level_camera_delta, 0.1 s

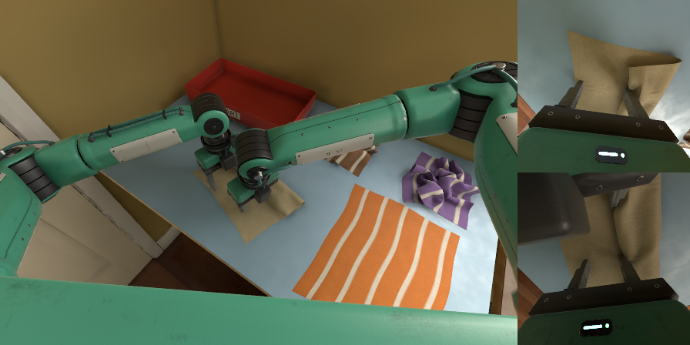R -16 560 317, -4 99 10, 79 -3 61, 55. L -86 560 387, 7 99 -7, 79 -1 61, 76. Base. Head 4 54. Camera 575, 0 81 59, 100 0 0

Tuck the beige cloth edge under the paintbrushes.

R501502501501500500503 L502501502500500499505 B500500500
